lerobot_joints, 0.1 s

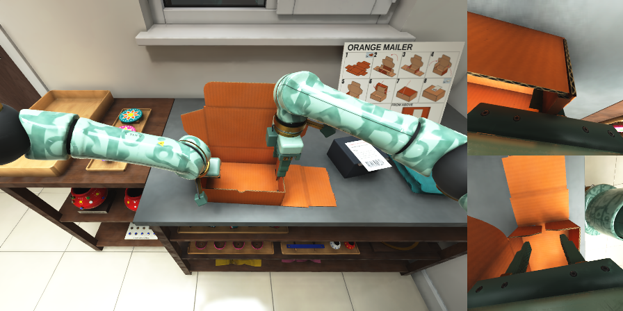R joints 83 24 -75 88 114 -119 8, 537 -108 866, 0 0 -100, -100 -7 0, 57. L joints 96 26 -115 101 68 -72 112, 555 103 784, 47 -1 -88, 2 100 -1, 10. Torso joints 257. Base. Head 2 48. Camera 179 3 1290, 67 2 -74, 3 -100 0
{"right_j1.pos": 83.1, "right_j2.pos": 24.3, "right_j3.pos": -75.1, "right_j4.pos": 88.3, "right_j5.pos": 113.6, "right_j6.pos": -119.2, "right_j7.pos": 7.6, "right_grip.pos": 52, "left_j1.pos": 96.3, "left_j2.pos": 25.7, "left_j3.pos": -115.1, "left_j4.pos": 101.1, "left_j5.pos": 68.5, "left_j6.pos": -72.4, "left_j7.pos": 112.3, "left_grip.pos": 9, "t1.pos": 257.5, "forward.pos": 0.0, "left.pos": 0.0, "turn_left.pos": 0.0, "pan.pos": 2.0, "tilt.pos": 48.1}

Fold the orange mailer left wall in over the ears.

{"right_j1.pos": 82.9, "right_j2.pos": 18.5, "right_j3.pos": -74.6, "right_j4.pos": 84.5, "right_j5.pos": 112.2, "right_j6.pos": -120.1, "right_j7.pos": 7.6, "right_grip.pos": 52, "left_j1.pos": 96.5, "left_j2.pos": 31.4, "left_j3.pos": -115.9, "left_j4.pos": 104.6, "left_j5.pos": 66.7, "left_j6.pos": -71.9, "left_j7.pos": 112.5, "left_grip.pos": 8, "t1.pos": 257.1, "forward.pos": 0.0, "left.pos": 0.2, "turn_left.pos": 0.0, "pan.pos": 2.0, "tilt.pos": 48.1}
